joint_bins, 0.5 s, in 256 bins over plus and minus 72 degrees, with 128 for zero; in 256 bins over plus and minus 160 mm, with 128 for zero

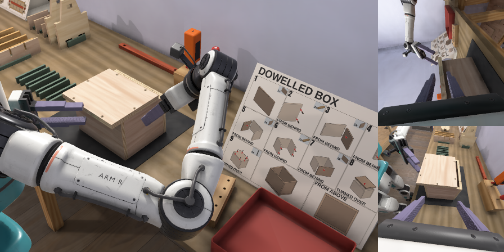R joints 42 67 -28 102 108 -85 -52, 452 -266 183, 12 63 -76, 98 -19 0, 104. L joints 69 37 -126 131 -61 -57 25, 355 -62 146, 58 -82 0, -1 0 -100, 37. Torso joints 408. Base. Camera -192 -743 812, 65 40 -65, 54 -84 1

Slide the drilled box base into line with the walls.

128 128 128 128 128 128 128 197 146 119 142 142 185 132 128 73 129 128 128 128
